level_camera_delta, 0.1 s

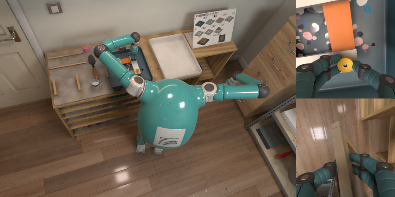R 838 1490 885, 0 100 1, -24 -1 97, 8, tips 0 -13 144, 12 13 145, -12 11 146. L 53 1404 1096, 0 100 -1, -11 1 99, 17, tips 0 19 145, 12 -16 146, -12 -15 146. Base. Camera 1476, 11 88 46, 99 -13 0

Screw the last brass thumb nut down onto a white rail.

R500500500500500500492t500519491i500483493m500487494 L500500500500557500485t500485494i500512495m500512496 B500500500
